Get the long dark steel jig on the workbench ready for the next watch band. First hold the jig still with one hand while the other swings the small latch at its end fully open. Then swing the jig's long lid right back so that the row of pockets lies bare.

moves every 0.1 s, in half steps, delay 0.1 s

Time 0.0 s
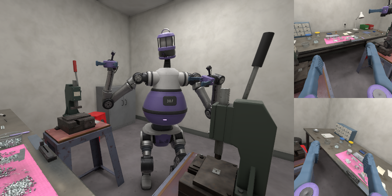C510 R443483453508507401400496491100e421556522 L581508459411507456456473585100e645574519

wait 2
R505500497500496500500
R514500493501492498500
R523502491503488500500
R532502490503482500500
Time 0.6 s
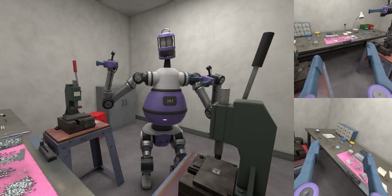C510 R445483452512508401401497487100e421556521 L581508459411507456456473585100e645574519

R540500486503476497500
R547502484504472495500e493490496
R554502485504468495500e491488498
R561502488505462494500e494488495
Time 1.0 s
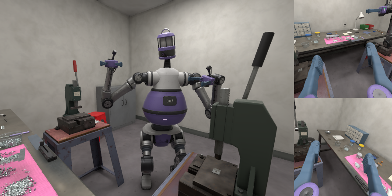C510 R454483449531510405405500469100e420554520 L581508459411507456455473585100e645574519

R564500491506460489500e494486492
R568498493509458486500e491484492
R568496496508454484500e490482490
R567492501509454479500e492482491
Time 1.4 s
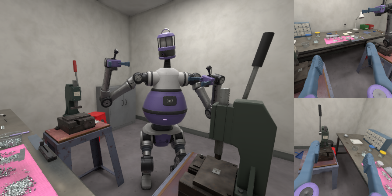C510 R469483447559511420419510442100e418550518 L581507459411507456455473585100e645574519

R563488502513454475500e490482490
R556484502515456469500e491482492
R545480498518458466500e489478491
R535476492522462461500e489476491
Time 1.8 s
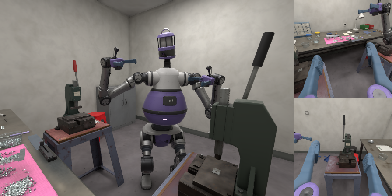C510 R482480447584503446448531421100e415545516 L581508459411507456455473585100e645574519

R524472483526466456500e491478492
R512470473528472453500e491476492
R497472459534478450500e489476494
R483478442539486449500e489476494
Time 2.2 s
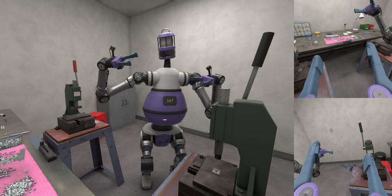C510 R486474443592482466483559421100e413539514 L581508459411507456455473585100e645574519

R470488423542494449500e490474497
R457500408545500449500e488472498
R443518396549508450500e490472500
R431538386554516454500e489474504
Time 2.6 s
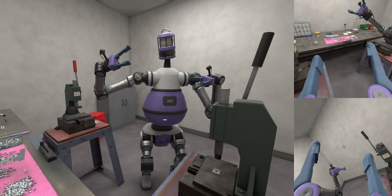C510 R478472424582460459514583445100e410533514 L581508459411507456455473585100e645574519

R417558380557522456500e490470500
R401582377558530457500e490472502
R377600373557544462500e494480498
R356606376553558474500e500492490
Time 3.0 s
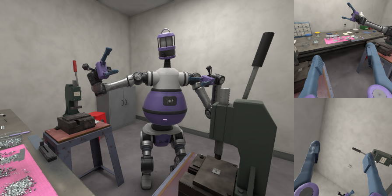C510 R459487398557460428536591479100e409527513 L581507459411507456455473585100e645574519

R355602393547564487500
R367598416545562496500
R377604438545556498500e512512476
R388608457550552499500e513512475
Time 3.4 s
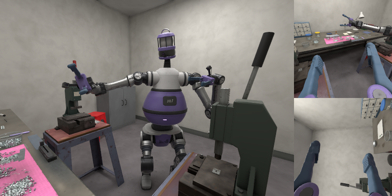C510 R428510376514488402539592494100e410528509 L581507459411507456455473585100e645574519

R401612473551546501500e514510473
R415610490551538501500e514510473
R429606504551534501500e513506475
R445602514550528499500
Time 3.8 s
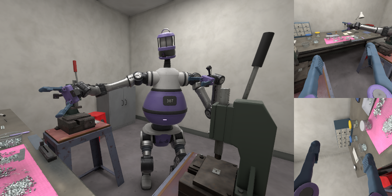C510 R407535372483525405540590517100e413530503 L581508459411507456455473585100e645574519

R454590522548524498500
R466584529548520498500
R475574534545516498500
R481564536541512497500
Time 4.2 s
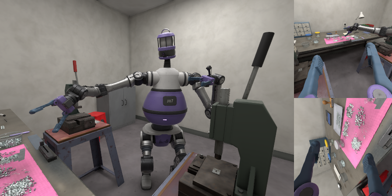C510 R398555377469557424546579541100e416530498 L581508459411507456455473585100e645574519

R486554535538510495500
R492546535535508495500
R497536532531506497500
R500530528525504498500e505492488
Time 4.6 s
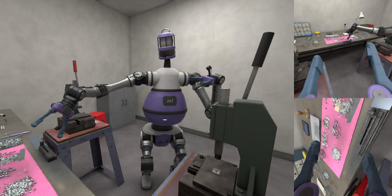C510 R395566385467577445551564558100e418530495 L581508459411507456455473585100e645574519

R500522526521504497500
R498516522517502498500
R503512515513502497500
R501508508508502499500
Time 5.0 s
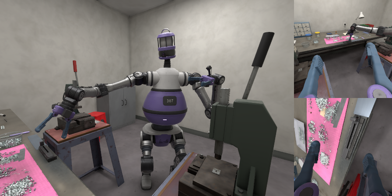C510 R395571390467584457553554565100e418529493 L581508459411507456455473585100e645574519

hold
R500500500
hold
hold
R495520496504498495469
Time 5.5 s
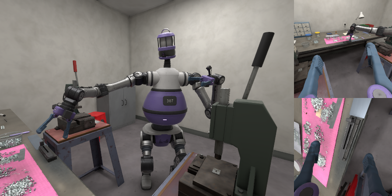C510 R395571391467585460554552566100e419529493 L581508459411507456456473585100e645574519

R492542491508498494500
R490560484509498492500
R488566483510498490500
R491560485508498494500
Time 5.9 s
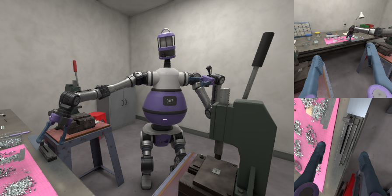C510 R393583388474590466556543571069e425532485 L581508459411507456455473585100e645574519

R495550491505498497500
R497538497
R500530500
R503520505
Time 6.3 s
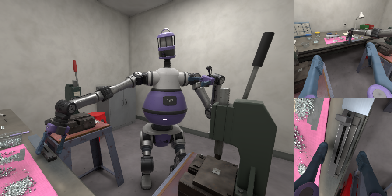C510 R392592387475591468556541572069e430533481 L581507459411507456455473585100e645574519

R507510511
R508502512
R510500513
R510500513
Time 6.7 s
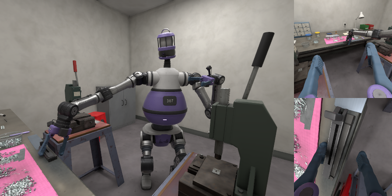C510 R394594389475591467556541572069e427535485 L581508459411507456456473585100e645574519

R508500512
R502498501
R494496492
R491492485
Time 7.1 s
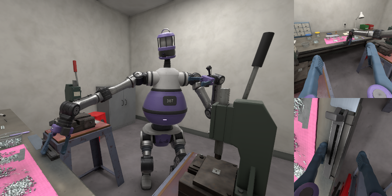C510 R395593390475591468556541572069e427535485 L581508459411507456456473585100e645574519

R492492488
R495496493
hold
hold
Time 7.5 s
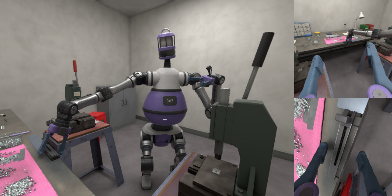C510 R393592388475591467556541572069e429534483 L581508459411507456456473585100e645574519

R500500500500500500460
R500500500500500500460
R500500500500500500460
hold
R500500500500500500460
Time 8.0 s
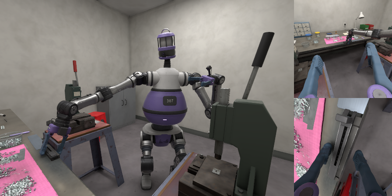C510 R393592388475591468556541572031e429534483 L581507459411507456456473585100e645574519

R498498499500500500469
R498498499
hold
hold
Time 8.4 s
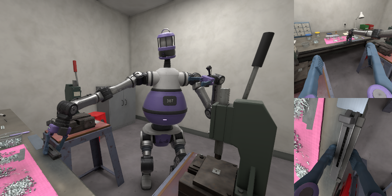C510 R394592388475591468556540572029e429534483 L581507459411507456456473585100e645574519

hold
R500480500
R506464502
R525452510497494500500
R549452519497486500500
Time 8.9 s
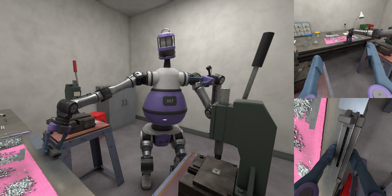C510 R395588389476591468556541573029e425533486 L581508459411507456456473585100e645574519

R574468527497480500500
R593484532496474499500e460494552
R603492535496472499500e465492549
R603492535497472497500e474492541
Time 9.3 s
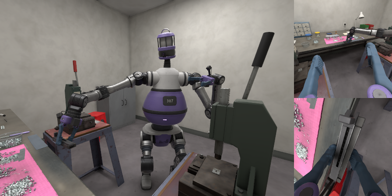C510 R411583395481590461543544579029e417532498 L581508459411507456456473585100e645574519

R604494534495470496500e480492533
R603494535494470498500e483492527 L500502500501500498460
R603492535496472499500e488494521 L494512495505500494460
R603492535496472499500e493498515 L486526489512500489460
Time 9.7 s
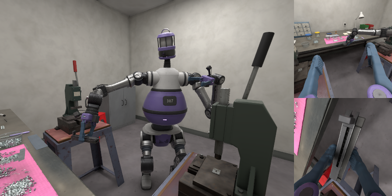C510 R434582402491589455525546585029e413531504 L581508459411508456455472585092e646574518

R603494533494470498500e495496509 L477536484518502484460
R603496535494470498500 L474542481521502481466
R603496535494472498500 L472544480521502478500
R604498534496472499500 L472546480521502478500
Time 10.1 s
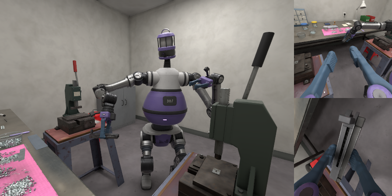C510 R456582410501587450507549587029e413531505 L576516455412525459453467582025e647569512

R604500534496472499500 L472546480522502479500
R603502535494472498500 L472544480522502479500
R602504537494470498500 L472544480521502478500
R600504536494470501500 L471544481522502477500
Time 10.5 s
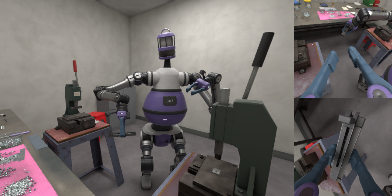C510 R478583418513585448489553584029e416537503 L569526450417545467448462577025e646564504

R600506536496472499500 L473544483523502478500
R600508536494472498500 L474544481522502479500e475480464
R599510537494472498500 L474544481522502479500
R600512539496472499500 L472544480521502478500
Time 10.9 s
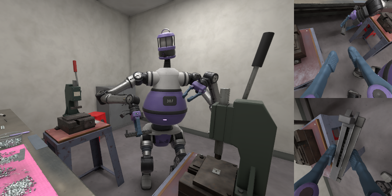C510 R501585425525582449472556578029e423545499 L563536446426563478443458571025e642560496

R599512537496472499500 L474544481521502478500
R599512537496474499500 L474542481522502479500
R599512537494474498500 L474542481522502479500
R599512537494472498500 L474542481521502478500
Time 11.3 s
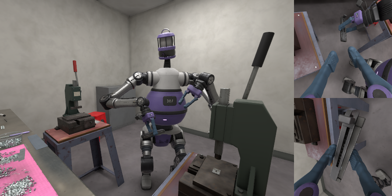C510 R523589433535581452457559568029e433554494 L557546441437577491437456565025e635554489

R599512537496472499500 L471542481521502478500e469470469
R596512535496474499500 L471542481519500480500e474464468
R587510533496476499500 L476548482518500481500e472470474
R574508530496478499500 L480552483517502483500e467482483
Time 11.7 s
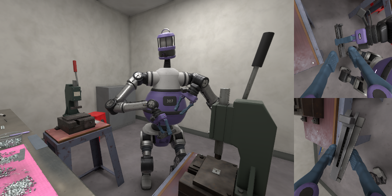C510 R544592441545579458444561556029e446561489 L551556437450587505431457558025e628547482

R553504523496484499500 L488556490512502489500e475498495
R535502514498490499500 L493556496e491514508
R518500507 L497550500e500520513
R505498504500498500500 L500538500e501518511
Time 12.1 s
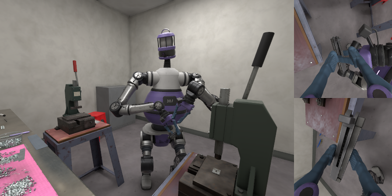C510 R555594445549578461439563548029e451563487 L549568435456589512429457556025e625548482

L502522501
R499496502
hold
hold
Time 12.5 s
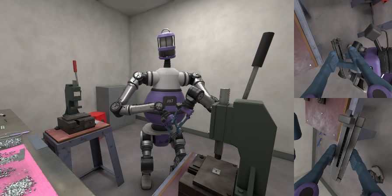C510 R555594445549578461439563548029e451563487 L549572435456589512429458556025e625550483

L491518508501500498475
L483536514503500500500
L480544518503500500500
L483544514
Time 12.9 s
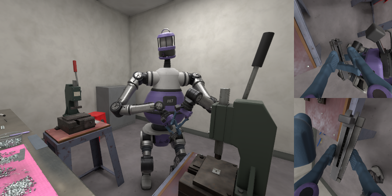C510 R555594445549578461439563548029e451563487 L546577437456589513429457555001e624553485

L488540505
L491530495502498501500
L490518487
L486508483500500500500
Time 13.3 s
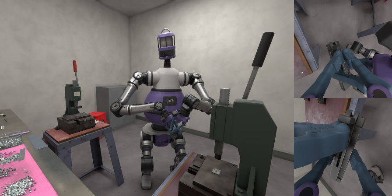C510 R555594445549578461439563548029e451563487 L544585437456589514428456554000e622554486

L485502480
L485502480
L487504481
L487504481
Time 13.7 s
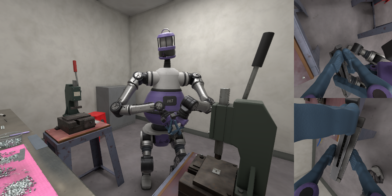C510 R555594445549578461439563548029e451563487 L541586433456589514429456555000e617552484

L488506483
L490508484
L493508486
L495508488
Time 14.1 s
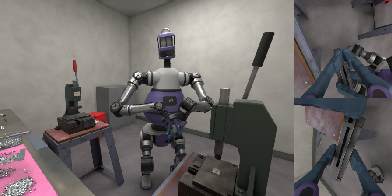C510 R555594445549578461439563548029e451563487 L538588429456589514428456555000e613550482

L496508492
L498508493
hold
L500498500500500500528
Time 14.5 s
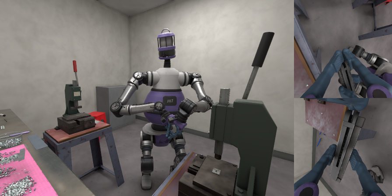C510 R555594445550578462439563548029e451563487 L537590428456589514428456555000e612549482

R500494500497500500500 L500480500
L501458498
L512442502
R499498502 L525438505e521490494
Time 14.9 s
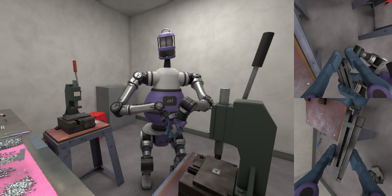C510 R555594445550578461439563548029e451563487 L538583427456589514428456555028e614547480

L527448504
L522462505
L513480503
hold
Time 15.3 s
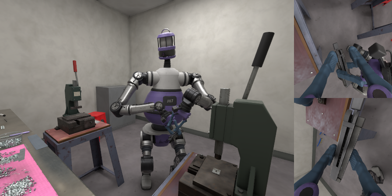C510 R555594445550578461439563548029e451563487 L543573428456589514428456555028e617545480

hold
hold
L519508487496500499500
R501498498 L540516471492498501500
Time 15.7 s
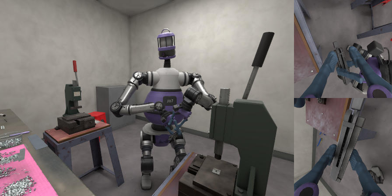C510 R555594445550578461439563548029e451563487 L545574427457589513428457555028e618545480

R506506484502500504500 L561526454489496501500
R511516468506500508500 L573532446489496501500
R514524455507502511500 L580534441486496501500
R516526449507502511500 L581534440484496500500
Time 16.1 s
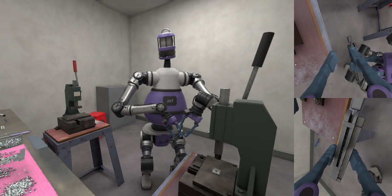C510 R557598439545582464436558550029e457562483 L560580416455589504427461557028e626545481

R516524449508500512500 L580534441486496501500
R516524446508500512500 L574532444486496501500
R516526446508502512500 L558524457489496501500
R516526449507502511500 L539514472493498499500
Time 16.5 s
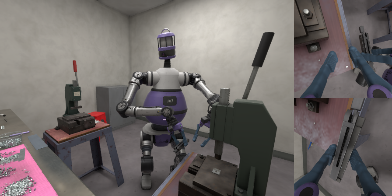C510 R561605427537588470431548554029e468560476 L575587404454589494426466558028e631545481

R516524449507500511500 L520506485496500499500
R514526452507500511500 L507502495
R511524465504500508500
R508524478501500506500
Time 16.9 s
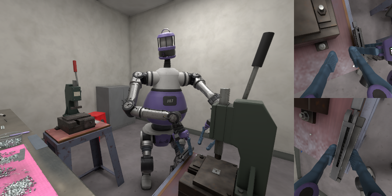C510 R564611417530592474428540557029e479557472 L578588402455589492426467559028e632544481

R505520488500502503500
R502516494
R501514498500500500500
R503512500
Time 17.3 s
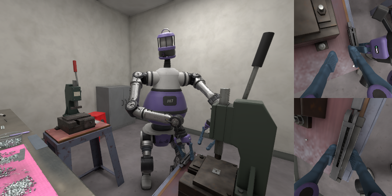C510 R565616415529592475428538557029e482557472 L578588402455589492426467559028e632544481

R503506500
hold
hold
R500496500500500500500
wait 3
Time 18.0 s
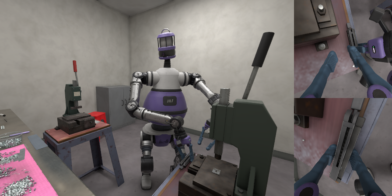C510 R565617415529593475427538557029e482558472 L578588402455589492426467559028e632544481

R500500500500500500512
hold
hold
hold
hold
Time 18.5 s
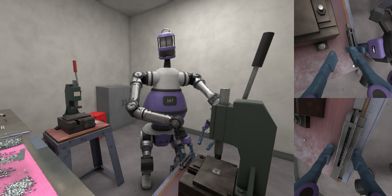C510 R565617415529592475427538557041e482557472 L578588403455589492426467559028e632544481

R496490505498500499500
R492474509498500499507
R486468514497500495500
R479468522492500491500
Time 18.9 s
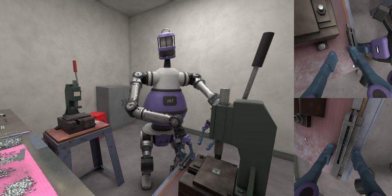C510 R564613416530592474428540557042e478558472 L578588403455589492426467559028e632544481

R476476532489500485500 L485510503497500495500
R476482535485500480500 L468524505490500490500
R475488537485498477500 L454534506487500484500
R474490535485498477500 L448538506484498482500
